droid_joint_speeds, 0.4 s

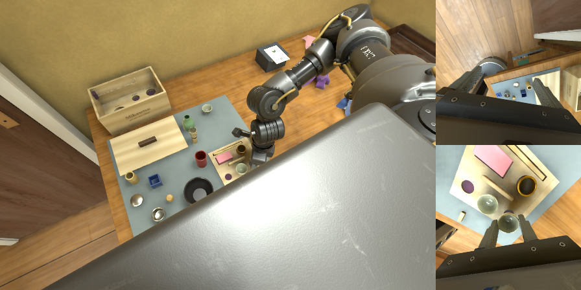R joints 72 46 -122 129 -60 -36 -59, 293 -296 65, -1 0 -100, 72 -69 0, 42. L joints 125 55 -128 128 -71 10 -144, 411 371 318, 0 0 -100, 84 -54 0, 110. Torso joints 862. Base. Head -30 62. Camera 106 -32 739, 41 -23 -88, -50 -87 0

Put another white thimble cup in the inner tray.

[-0.05, 0.00, 0.01, -0.05, 0.04, -0.02, -0.06, 0.70, 0.00, 0.00, 0.00, 0.00, 0.00, 0.00, 0.00, 0.00, 0.000, 0.000, 0.000, 0.000, 0.00, 0.00]
